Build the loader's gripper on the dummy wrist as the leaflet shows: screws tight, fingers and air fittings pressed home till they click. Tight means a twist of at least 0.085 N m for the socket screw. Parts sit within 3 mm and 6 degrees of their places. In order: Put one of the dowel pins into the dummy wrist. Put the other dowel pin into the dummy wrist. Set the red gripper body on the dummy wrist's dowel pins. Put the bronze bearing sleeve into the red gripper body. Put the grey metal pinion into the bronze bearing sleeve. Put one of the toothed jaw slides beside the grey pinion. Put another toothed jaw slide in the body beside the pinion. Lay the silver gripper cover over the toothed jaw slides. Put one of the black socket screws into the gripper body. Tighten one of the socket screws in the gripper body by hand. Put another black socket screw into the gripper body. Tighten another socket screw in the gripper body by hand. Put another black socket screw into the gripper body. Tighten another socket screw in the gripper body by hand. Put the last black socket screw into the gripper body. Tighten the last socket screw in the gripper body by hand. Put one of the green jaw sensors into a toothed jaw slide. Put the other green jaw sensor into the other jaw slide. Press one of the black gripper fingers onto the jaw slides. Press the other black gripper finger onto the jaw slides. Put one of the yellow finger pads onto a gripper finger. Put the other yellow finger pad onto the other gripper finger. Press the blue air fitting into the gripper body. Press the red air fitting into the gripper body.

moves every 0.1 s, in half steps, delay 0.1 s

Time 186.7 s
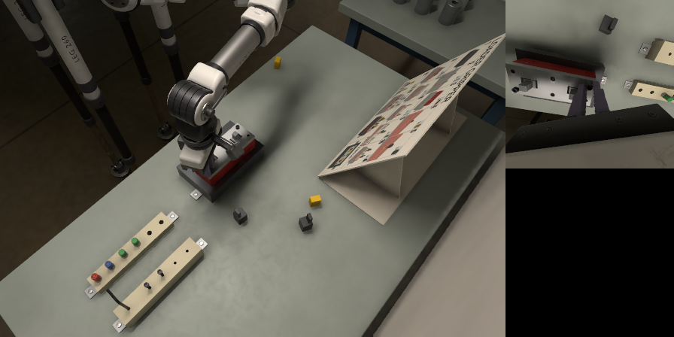C560 R472683357500600500480500402014e511626439

R500500500500384500500
R500500500500386500500
R500500500500386500500
R500500500499386498500e499492503
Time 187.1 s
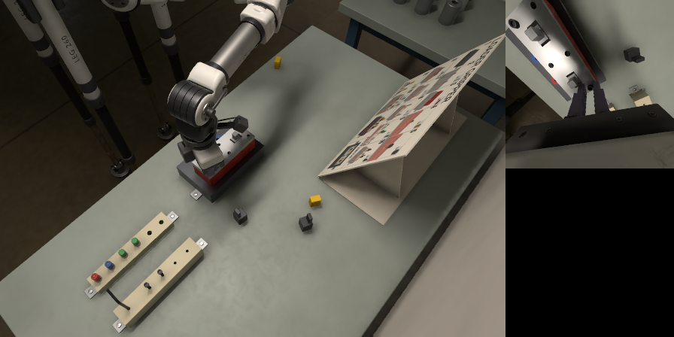C560 R472683357500600500556500417014e511623439

R500500500499384498500
R500500500500384500500
R502498499500384500500
R500500500500386500500
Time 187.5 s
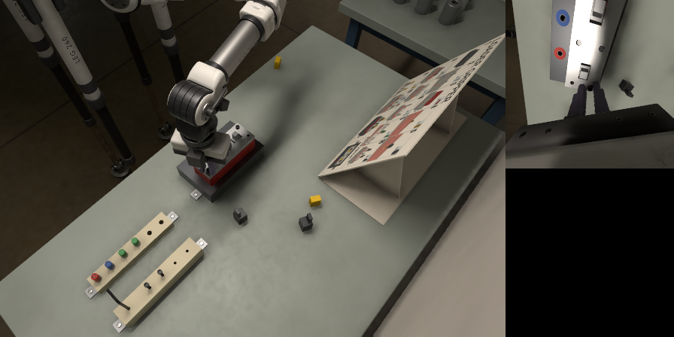C560 R472683357500600500600500493014e511620439

R500500500499386498500
R501500502500386500500e498488501
R500500500500386500500
R500500500500384500500
